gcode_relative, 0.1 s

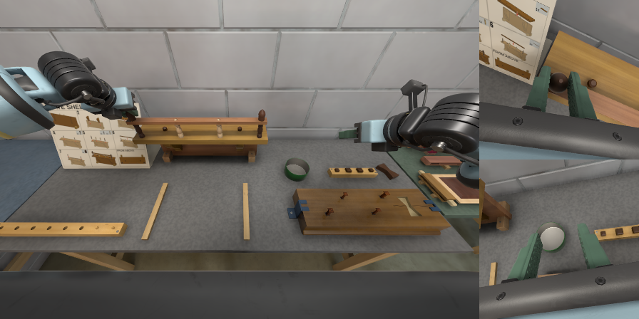R 507 -322 1114, 74 6 -67, 8 -100 0, 46. L 615 364 1117, 64 13 -75, 21 -98 1, 23. Base. Head 0 47. Camera 143 0 1398, 68 0 -73, 0 -100 0

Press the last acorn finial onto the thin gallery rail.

T2 G91 G1 X0.0 Y0.0 Z0.0 A0.0 B0.0 C0.0 S10.0
